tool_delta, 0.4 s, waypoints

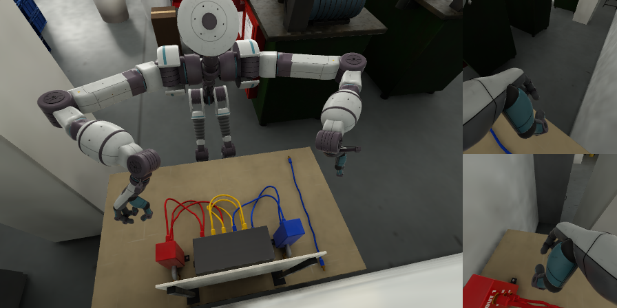R -329 852 257, 27 84 -46, -96 24 -13, 16, tips 24 32 133, 26 83 135, 9 55 92. L 536 886 507, 30 83 -47, -47 -30 -83, 16, tips 24 -33 133, 25 -84 135, 9 -54 93. Base. Camera 1069, 2 83 56, 100 -3 0

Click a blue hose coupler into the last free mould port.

R493610471515500505501i500500500m500499500 L454488496534515456500t499501500i500500500m500500500 B500500500
